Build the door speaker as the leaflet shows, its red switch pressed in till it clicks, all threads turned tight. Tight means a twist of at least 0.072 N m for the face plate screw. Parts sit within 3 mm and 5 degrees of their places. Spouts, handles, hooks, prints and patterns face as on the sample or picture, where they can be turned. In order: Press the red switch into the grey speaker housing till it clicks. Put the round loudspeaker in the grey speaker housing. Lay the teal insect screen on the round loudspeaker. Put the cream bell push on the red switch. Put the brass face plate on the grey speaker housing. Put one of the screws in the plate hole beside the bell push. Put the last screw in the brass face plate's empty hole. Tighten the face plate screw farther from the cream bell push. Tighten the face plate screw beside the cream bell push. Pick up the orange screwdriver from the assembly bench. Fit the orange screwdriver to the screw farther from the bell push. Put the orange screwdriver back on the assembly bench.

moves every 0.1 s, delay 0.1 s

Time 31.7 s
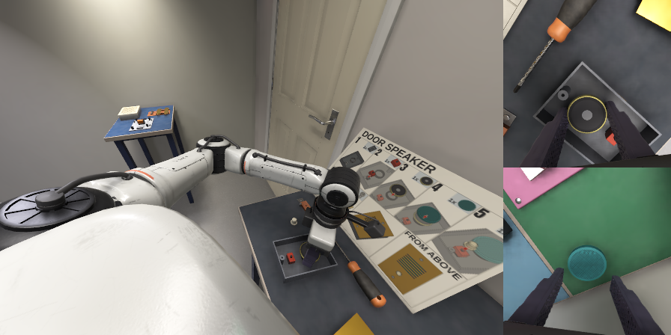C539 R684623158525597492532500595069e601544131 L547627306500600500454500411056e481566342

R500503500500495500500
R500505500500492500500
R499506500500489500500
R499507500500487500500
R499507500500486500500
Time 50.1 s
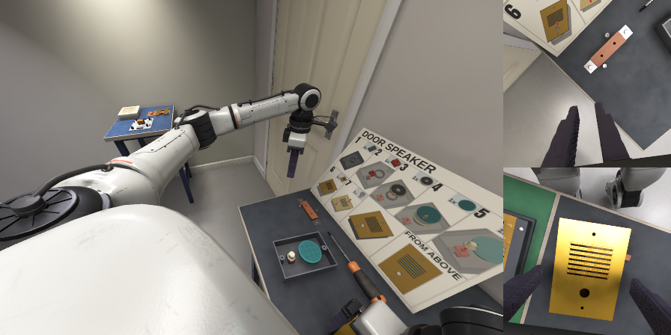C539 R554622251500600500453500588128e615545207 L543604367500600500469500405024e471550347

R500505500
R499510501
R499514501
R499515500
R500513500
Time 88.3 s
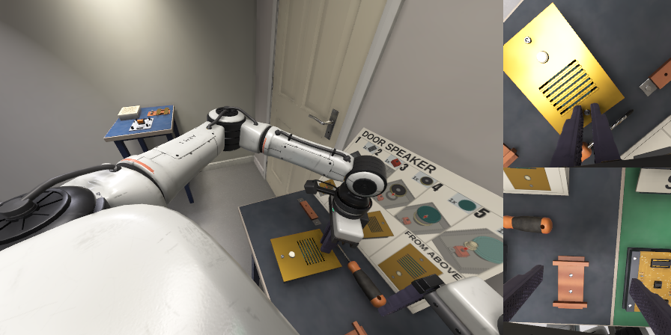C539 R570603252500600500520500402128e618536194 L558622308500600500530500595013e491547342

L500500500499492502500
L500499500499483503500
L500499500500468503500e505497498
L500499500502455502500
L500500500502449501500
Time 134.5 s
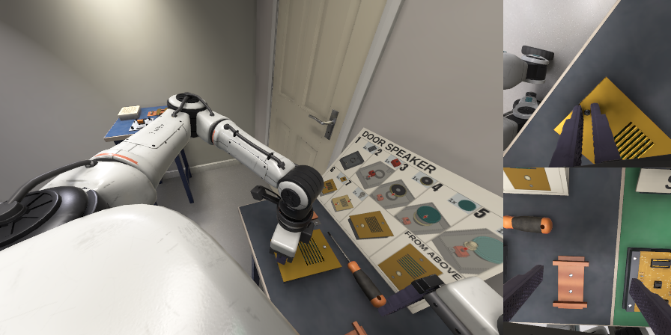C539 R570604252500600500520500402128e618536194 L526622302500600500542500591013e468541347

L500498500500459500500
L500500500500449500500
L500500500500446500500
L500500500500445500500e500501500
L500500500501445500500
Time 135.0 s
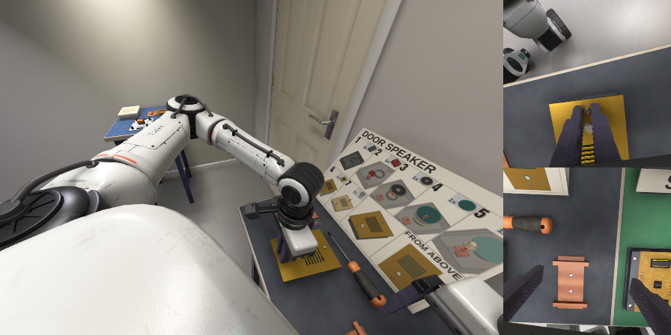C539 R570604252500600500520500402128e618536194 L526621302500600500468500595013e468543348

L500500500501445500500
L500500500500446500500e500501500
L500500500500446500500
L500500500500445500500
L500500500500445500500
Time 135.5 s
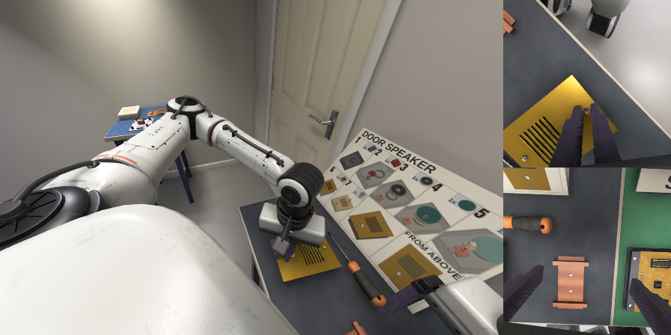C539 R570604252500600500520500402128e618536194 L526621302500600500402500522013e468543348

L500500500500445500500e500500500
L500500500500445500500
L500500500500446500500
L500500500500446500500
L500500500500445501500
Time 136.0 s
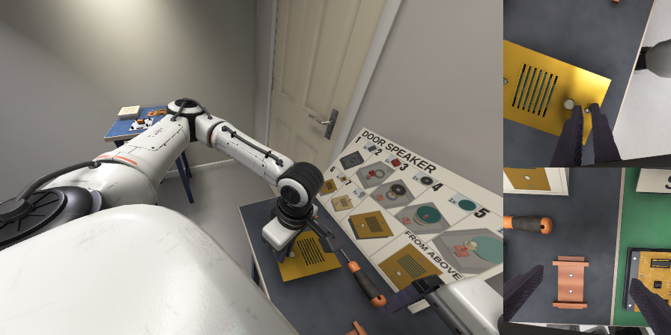C539 R570603252500600500520500402128e618536194 L526621302500600500431500427013e467545348

L500500500500445501500e501502500
L500500500500445500500
L500500500500445500500
L499500500500445500500e499501500
L500500500500446500500
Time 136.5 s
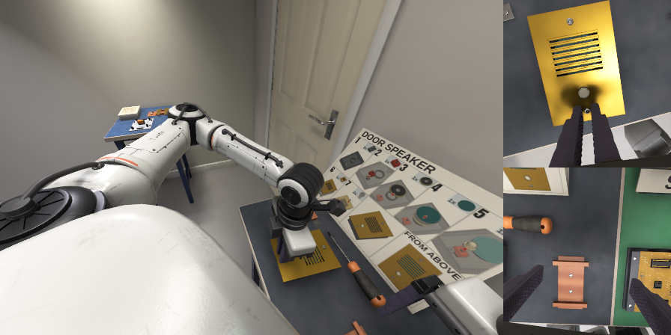C539 R570604252500600500520500402128e618536194 L526621302500600500527500404013e467547348

L500500500500446500500
L500500500500445500500
L500500500500445500500e500500500
L500500500500445500500
L500500500500445500500
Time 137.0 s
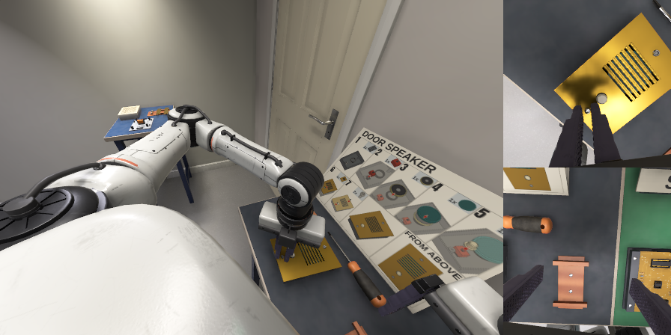C539 R570603252500600500520500402128e618536194 L526621302500600500597500474013e467548347

L500502500500454500500
L500504500500468500500
L500503500500482500500
hold
L500501500500499500500
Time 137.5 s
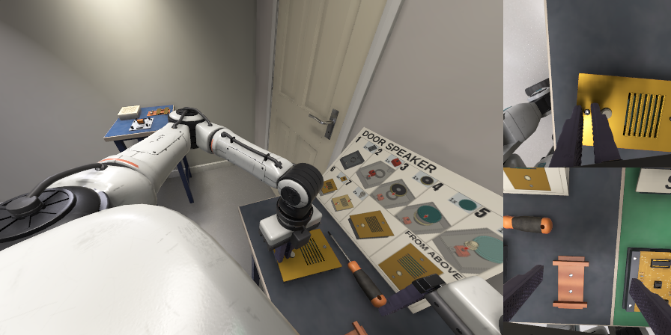C539 R570603252500600500520500402128e618535194 L526622302500600500590500544013e467550347

hold
hold
L500500500500500500494
hold
hold
hold
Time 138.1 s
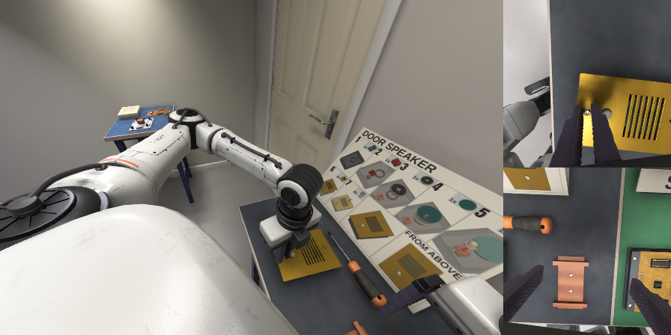C539 R570603252500600500520500402128e618535194 L526622302500600500589500545008e467550347

hold
hold
L500500500500512500500
L500500500500533500500
L500500500500548500500e502494500
L500500500500553500500
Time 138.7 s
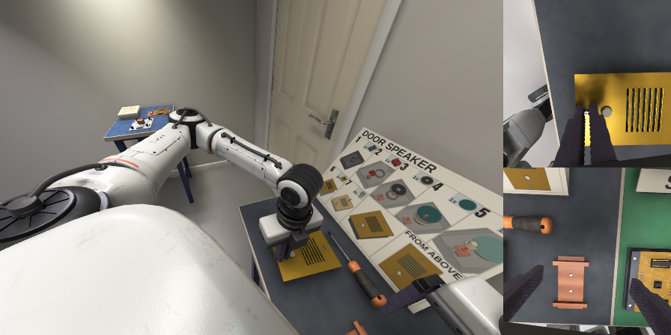C539 R570603252500600500520500402128e618535194 L526622302500600500597500524008e467550347

L500500499500554500500
L500500500500553500500
L500500500500553500500e501496500
L499500500500553500500
L499500500500554500500
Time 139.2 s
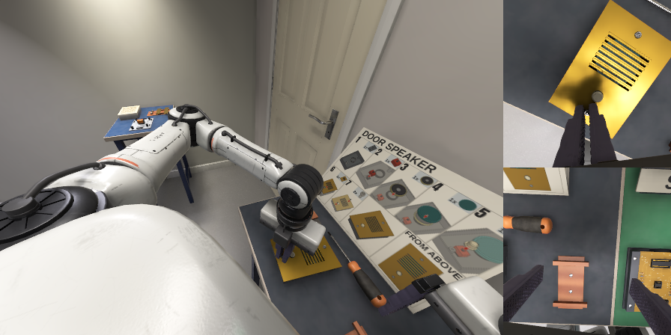C539 R570603252500600500520500402128e618536194 L527622302500600500573500431008e467548347

L499500500500554501500e503494500
L499500500500553501500
L499500500500553500500
L499500500500553500500
L499500500500553500500
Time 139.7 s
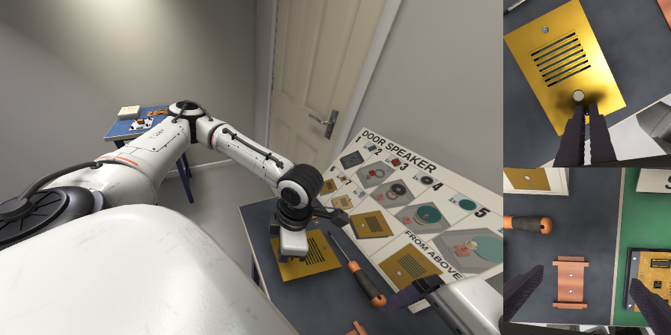C539 R570603252500600500520500402128e618536194 L526622302500600500491500400008e467546348

L499500500500553500500e501493500
L499500501500553500500
L499500501501554500500
L500500501501554500500
L500500501500553500500
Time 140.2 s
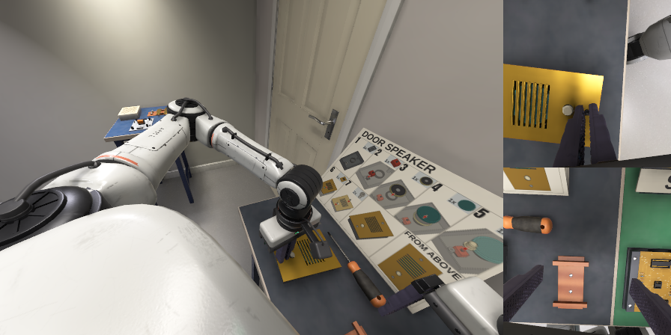C539 R570604252500600500520500402128e618536194 L526622302501600500407500464008e467544348

L500500501500553500500
L500500501500553500500e502495500
L500500501500553500500
L500500501500553500500
L500500501500553500500
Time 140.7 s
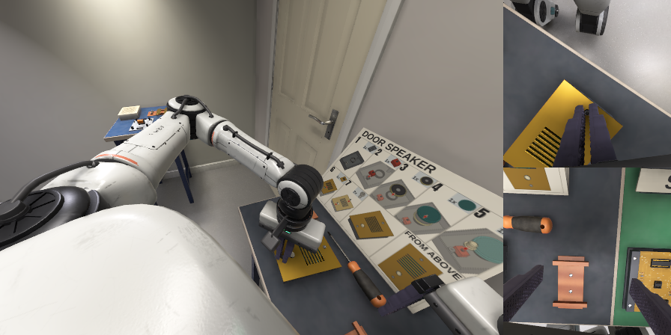C539 R570603252500600500520500402128e618536194 L526622302500600499419500559008e468543348

L501500500500554499500e502496499
L501500500500554499500
L501500500500553499500
L501500500500553500500
L501500500500541500500e501497500
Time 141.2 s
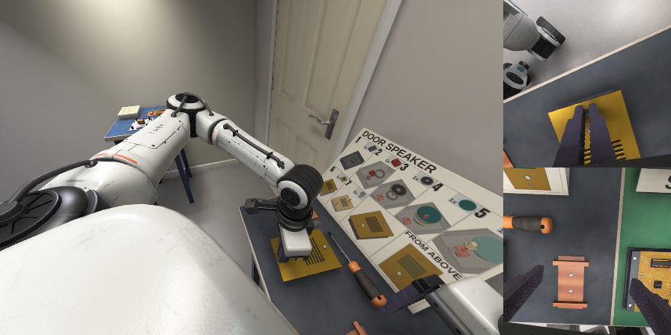C539 R570603252500600500520500402128e618536194 L526622302500600500506500600008e468541348

L501500500500520500500
hold
hold
hold
L501500500500500499505
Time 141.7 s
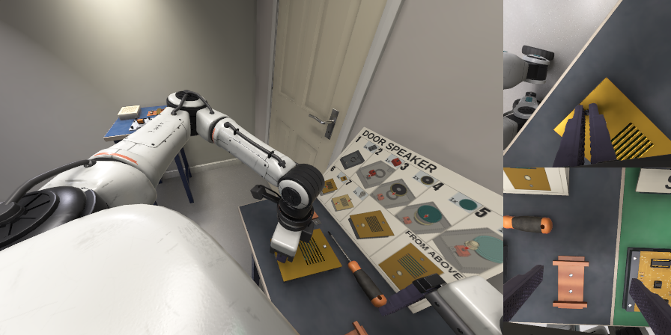C539 R570603252500600500520500402128e618535194 L526622302499600500543500590008e469540347

hold
hold
L501500500500499500500
hold
hold
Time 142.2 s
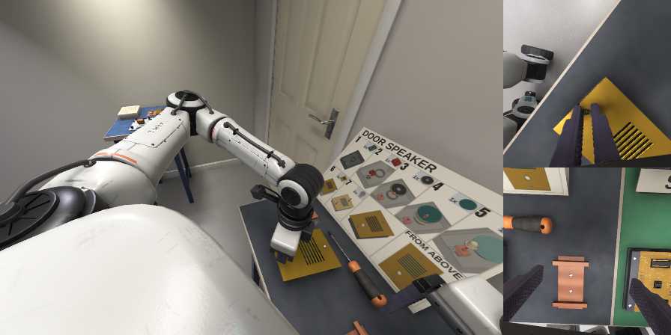C539 R570603252500600500520500402128e618535194 L527622302500600500543500590013e468540347

L499498499500496500500
L499496499500488500500
L500496500500475500500
L500498500500459500500
L500500500500449500500e500500500
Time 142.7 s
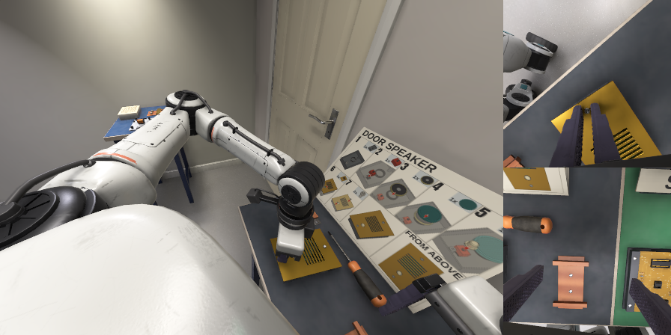C539 R570603252500600500520500402128e618535194 L526620302500600500516500599013e468540348

L500500500500446500500
L500500500500445500500
L500500500500445500500
L500500500500445500500e500501500
L500500500500446500500
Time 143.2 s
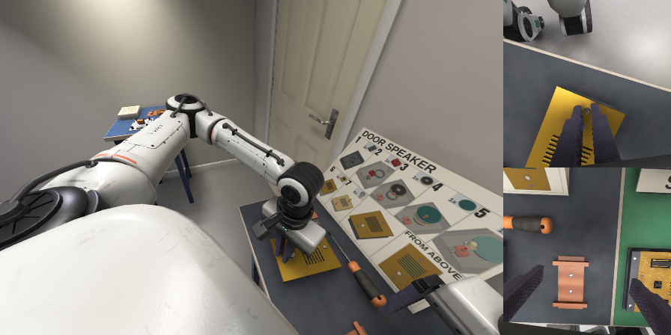C539 R570603252500600500520500402128e618536194 L526621301500600500424500565013e468542348

L500500500501446500500
L500500501501445500500e501502500
L500500500500445500500
L500500500500445500500
L500500500500445500500e501500500
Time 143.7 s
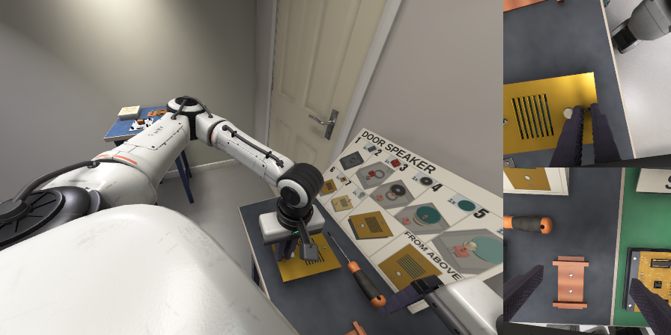C539 R570604252500600500520500402128e618536194 L526621302500600500405500469013e468543348

L500500500500446500500
L500500500500446500500
L500500500500445500500
L500500500500445500500e500503500
L500500500500445500500
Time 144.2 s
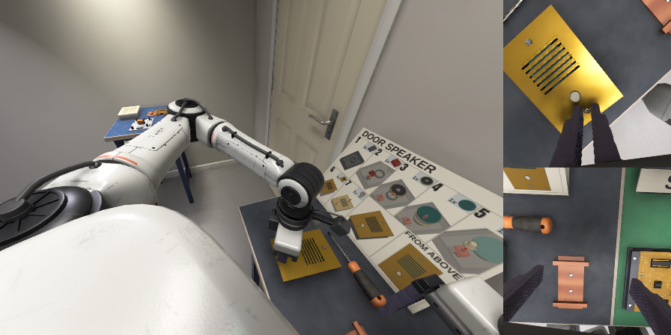C539 R570603252500600500520500402128e618536194 L526621302500600500478500403013e468545348

L500500500500446500500
L499500500500446500500e499502500
L500500500500445500500
L500500500500445500500e500501500
L500500500500445500500
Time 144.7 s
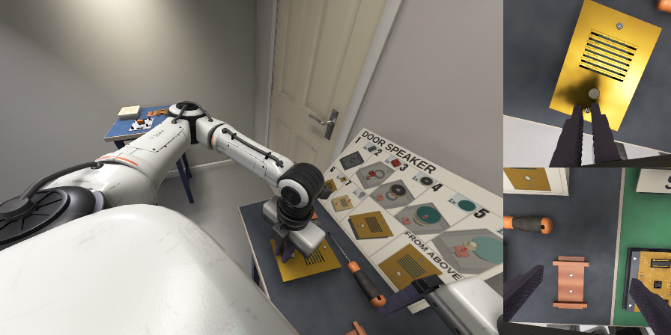C539 R570604252500600500520500402128e618536194 L526621302500600501564500424013e467546348

L500500500500445500500
L500502500500458500500
L500504500500480500500
L500504500
hold
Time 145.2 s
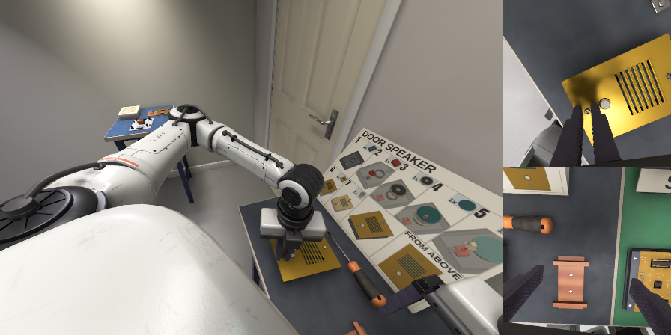C539 R570603252500600500520500402128e618536194 L526622302500600500600500493013e467548347

hold
hold
L500500500500500500487
hold
hold
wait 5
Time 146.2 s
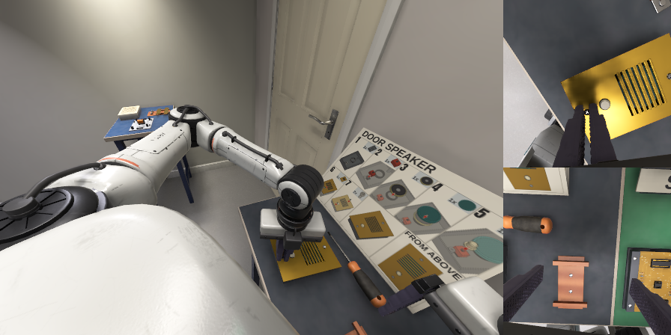C539 R570603252500600500520500402128e618536194 L526622302500600500600500493008e467548347

L500500500500504500500
L500500500500512500500e501497500
L500500500500524500500
L500500500500538500500
L500500500500546500500e501496500
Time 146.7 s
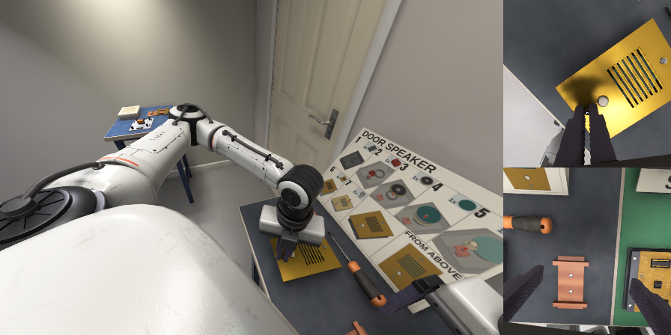C539 R570603252500600500520500402128e618536194 L526622302500600500594500467007e467547347

L500500500500549500500
L500500500499549500500
L500501500499549500500
L500501500500549500500e502494500
L500502500500549500500
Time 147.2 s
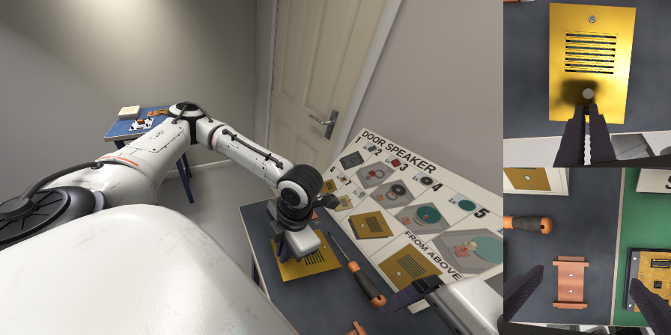C539 R570603252500600500520500402128e618536194 L526622302500600500531500405007e467546348

L500503500500549500500
L500503500500549500500
L500504500500549500500
L500505500500549500500e501499500
L500505500500549500500e502497500
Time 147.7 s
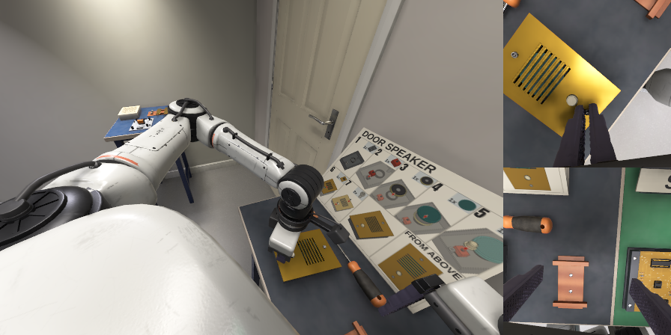C539 R570603252500600500520500402128e618536194 L527622302500600500443500418007e468545348

L500506500500550500500e501499500
L500506500500550500500e502498500
L500506500499549500500
L500506500499549500500
L500506500500549500500
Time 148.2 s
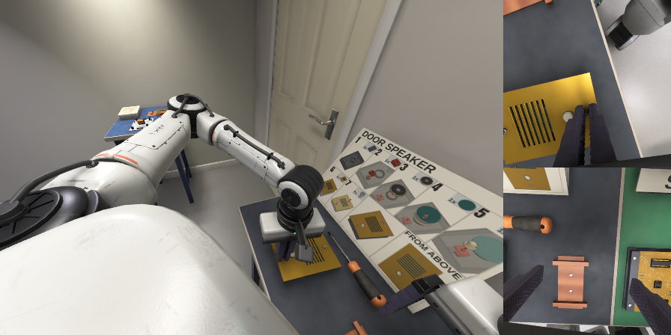C539 R570603252500600500520500402128e618536194 L526622302500600500400500497007e469542348

L500506500500542500500
L500506500500530500500
L500506500499522500500
L501506500499519500500
L501506500500518500500e502497500
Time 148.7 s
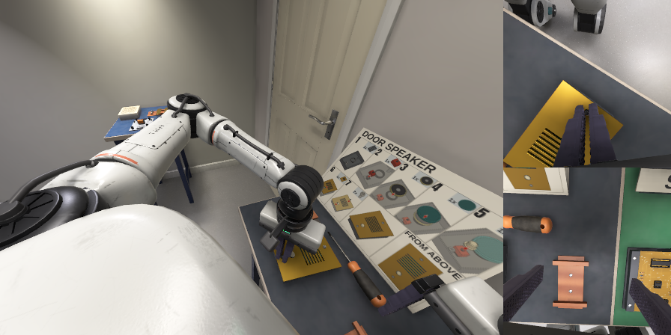C539 R570603252500600500520500402128e618536194 L526622302500600500415500553007e469542348

L501506500500519500500e502498500
L500506500500515500500
hold
L500506500499502500500
hold
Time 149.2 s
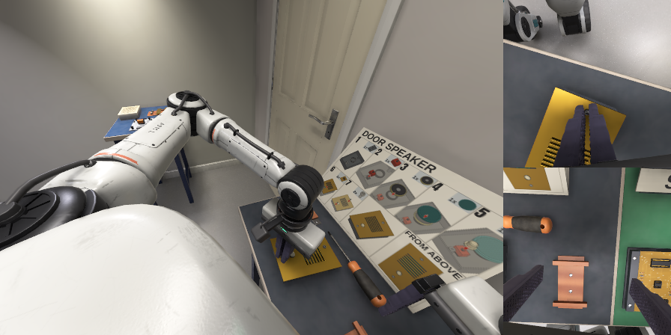C539 R570603252500600500520500402128e618536194 L526622302500600501432500573007e469540348

hold
hold
R504500498 L500503500500500500536
R509500494 L500500500
R517500487
R524500481
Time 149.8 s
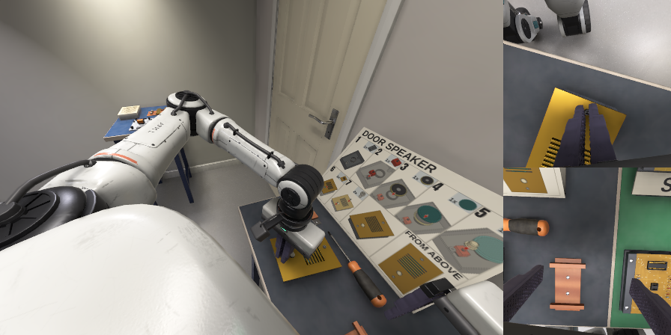C539 R573603250500600500520500402128e618536192 L526622302500600500433500574007e468540347

R531500476 L500499500
R534500474 L501498500
R532500475 L501493500
R528500478e495500465 L502488499500499500500
R520500485 L509486499502495498500
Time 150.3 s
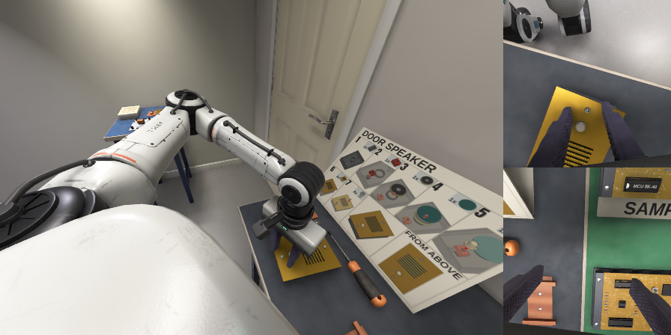C539 R589603237500600500520500402128e618538170 L527620302500600500433500574043e468540348

R512500491 L517487499504490497500
R505501496 L524490498505486496500
L527493498506484495500
R500500500 L528495498506484495500
L528497498506484495500
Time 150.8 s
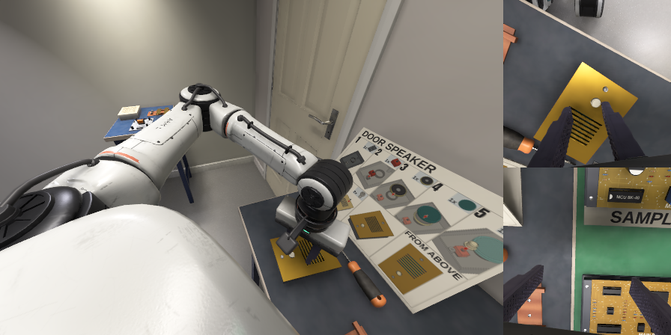C539 R594603234500600500520500402128e617538162 L538614301506599509418500557043e478536346

L528498499507484496500
L527498499508483497500
L527499499508483497500
L526500498508484497500
L526500499508484498500e534495479
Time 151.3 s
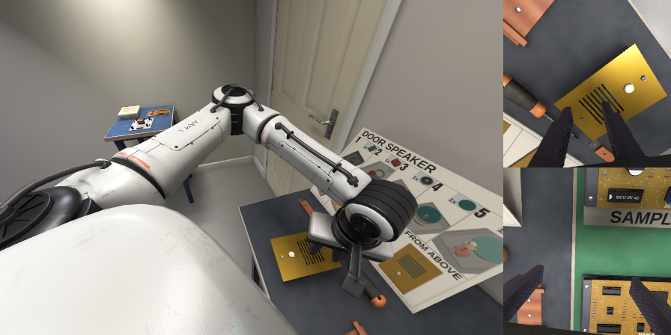C539 R594603233500600500520500402128e617538162 L551613300507597523405500531043e496535339

L526499499508484498500
L526499498508484499500
R500500500 L525500498508484499500
L525502498508484500500
L524502498508484500500
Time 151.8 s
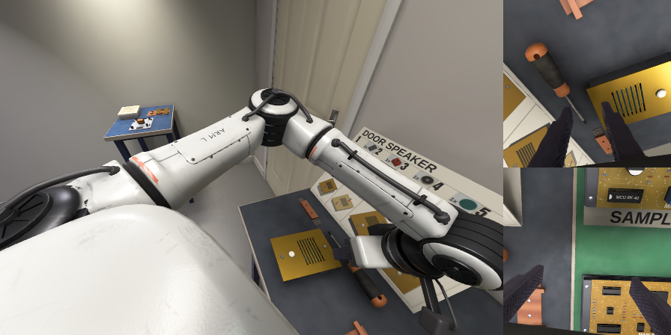C539 R594603233500600500520500402128e617538162 L567613299499592540400500498043e515534325

L522504498507485500500
L518506498506487500500
L511508499504492500500
L505508500502497500500
L502506500501499500500
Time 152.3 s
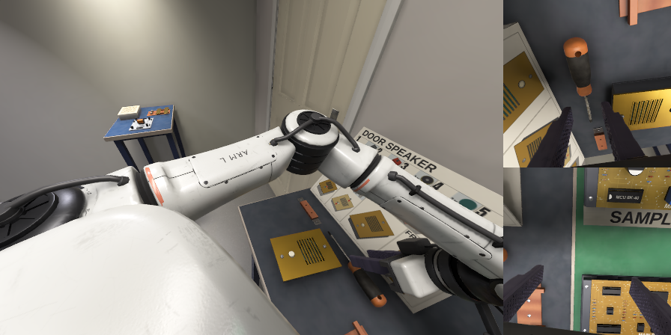C539 R594603233500600500520500402128e617538162 L576616298487587548403500475043e527538311

hold
hold
hold
L499505500
L499511501
L499518501
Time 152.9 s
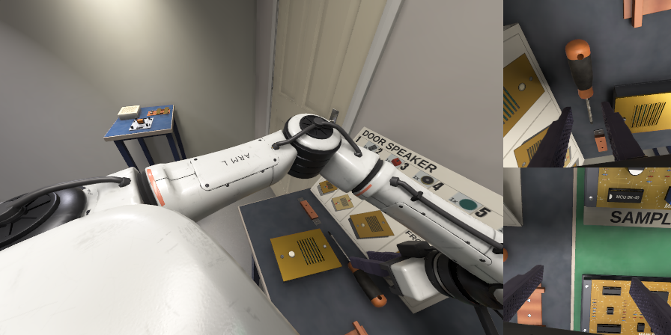C539 R594603233500600500520500402128e617538162 L576617298487586549403500474043e528540310

L500522501
L500520499
L500515499
L500511500
L500509500
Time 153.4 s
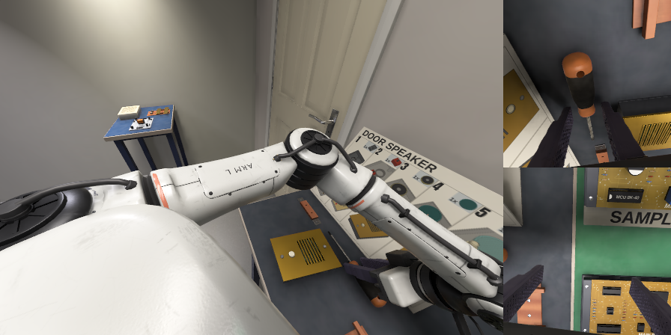C539 R594603233500600500520500402128e617538162 L576626298487586549403500474043e528546309

L500505500
hold
L500500500
hold
L500500500500500500460
L500500500500500500460
L500500500500500500460
hold
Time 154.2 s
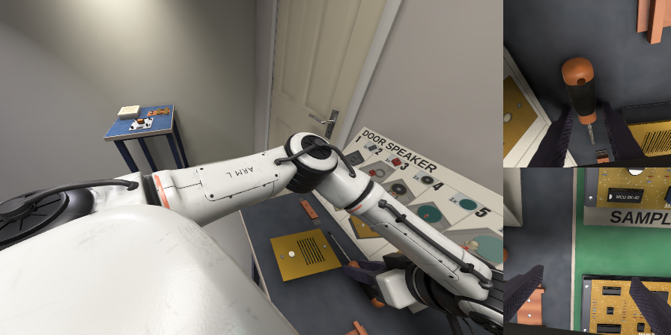C539 R594603233500600500520500402128e617538162 L576630298487587548403500474043e528547308

L500500500500500500470
hold
L500499500
L500494500e500492500
L500487500
L499478500
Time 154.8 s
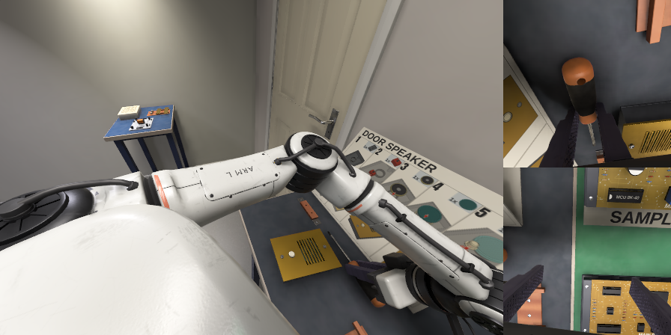C539 R594603233500600500520500402128e617538162 L576629298487587549403500475026e528547308

L497472501498499500500
L497474501493496498500
L496481499487493496500
L496484498485492495500
L496483498485491494500
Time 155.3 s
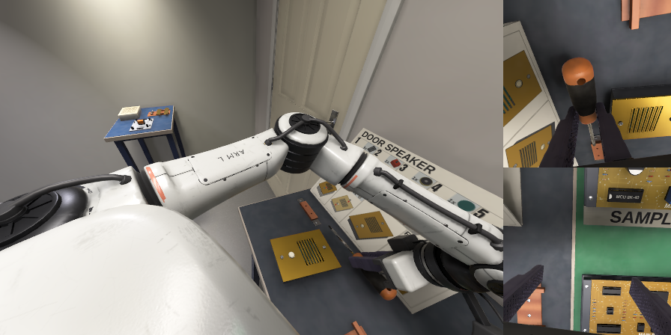C539 R594604233500600500520500402128e617538162 L575617298488592538405500469026e524540316

L497483498485491494500
L496484499485492494500
L495485499485492493500
L495484500485492492500
L495484501485492492500e470501522
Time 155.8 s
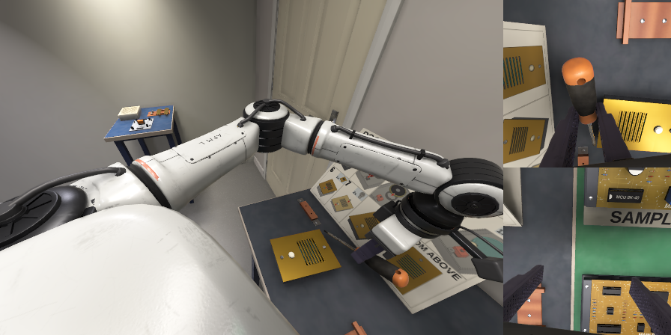C539 R594604233500600500520500402128e617538162 L572609297496599509411501455026e511539329

L494485502485491492500e468503521
L494485503486491491500e466506520
L494485503487492491500e464507518
L493485504487492490500e463508517
L493486504487492490500e461511514
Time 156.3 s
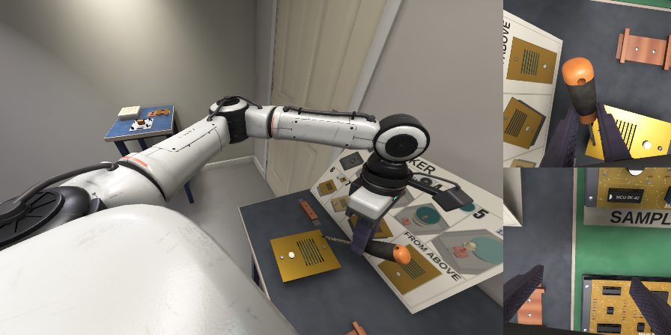C539 R594604233500600500520500402128e617538162 L569600298513598483419501441026e493542341

L493485505487492490500e459511512
L493486505488492489500e460510509
L493486506488492489500e457511507
L492486507488492488500e456511504
L491487508489492488500e456511501
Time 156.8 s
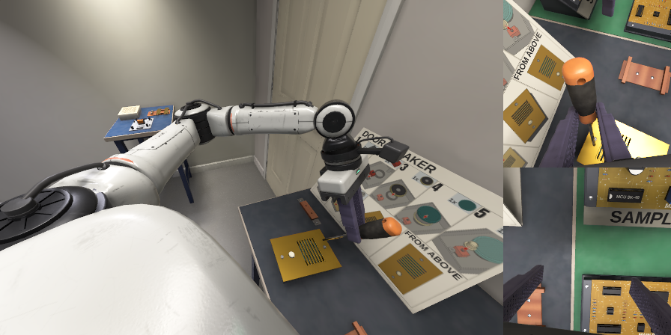C539 R594603233500600500520500402128e617538162 L566592300534588466429501430026e470547347

L491490508489492488500e453510499
L490494509489492487500
L490498510490492487500
L492502508491492488500
L494507506493493489500
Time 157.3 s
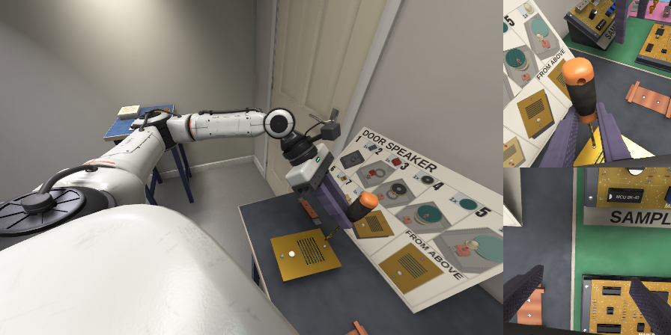C539 R594602233500600500520500402128e617538162 L560586306561566456442500419026e445552346

L497509504496496492500
L498509502498498497500
L500506501
L500503500500500500500
hold
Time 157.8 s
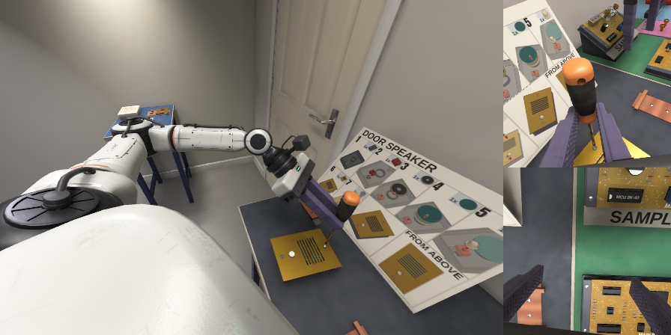C539 R594603233500600500520500402128e617538162 L559590308571555457448500415026e435554343

hold
hold
L500502500
L500504500499500499500
L500505499
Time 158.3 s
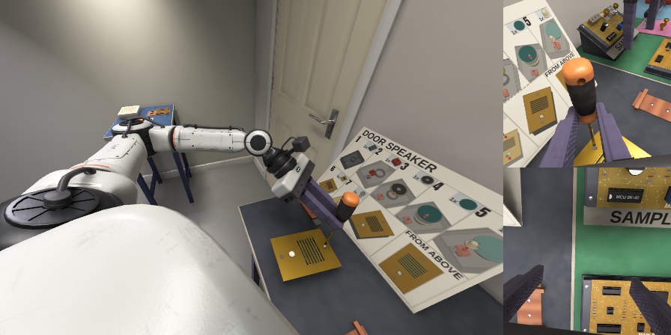C539 R594603233500600500520500402128e617538162 L559591308571555456448500415026e435555343

L500505500
L500505500
L500506500500501500500
L500506499500508500500
L500506499500515500500
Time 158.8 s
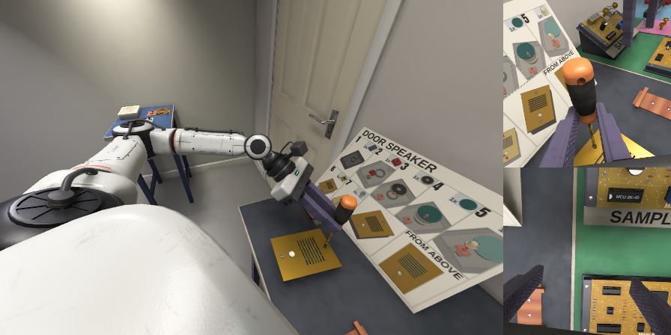C539 R594603234500600500520500402128e617538162 L559593308571554455446500416026e435556343

L500506499500519501500
L499506499500519501500
L499506498500519500500
L499506498500520500500e532505504
L499506498501520500500
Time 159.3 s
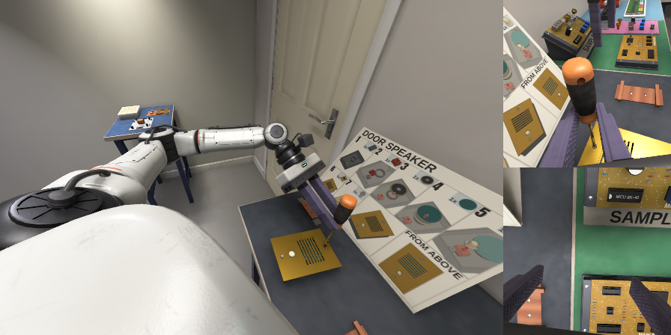C539 R594603234500600500520500402128e617538162 L558593308552554433421500439026e447561345

L499506498501518500500
L499505499500512500500
L499504499
L499500499501498500500
L500496499501495501500
